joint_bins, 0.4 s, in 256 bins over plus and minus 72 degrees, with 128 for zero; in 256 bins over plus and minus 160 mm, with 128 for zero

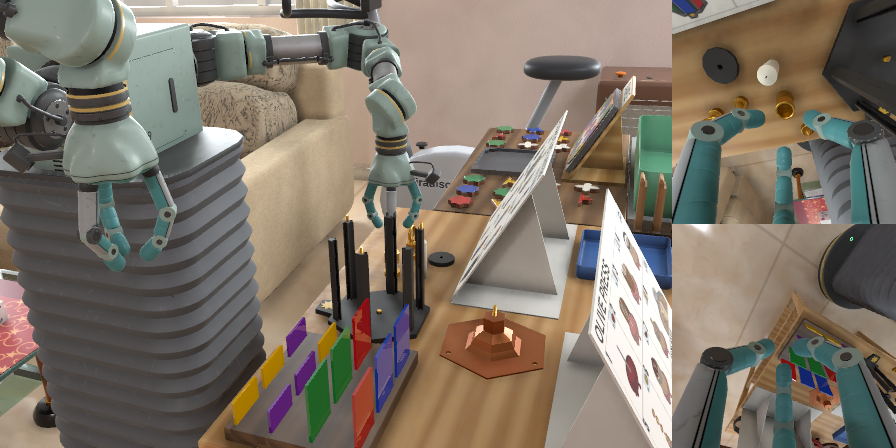R joints -8 127 6 113 -82 87 87, 367 -426 1099, 0 0 -100, 0 100 0, 23, tips 0 -20 147, 17 10 146, -17 10 146. L joints 89 44 -104 110 -122 92 -34, 460 209 871, -1 0 -100, 27 -96 0, 46, tips 0 31 147, 27 -15 147, -27 -15 147. Torso joints 361. Base. Camera 852 -962 1412, -37 84 -40, 92 38 -6

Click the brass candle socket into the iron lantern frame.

128 128 128 128 128 128 128 43 128 128 128 128 128 128 128 128 128 128 128 128 128 128 128 128 82 128 128 128 128 128 128 128 128 128 128 128 128 128
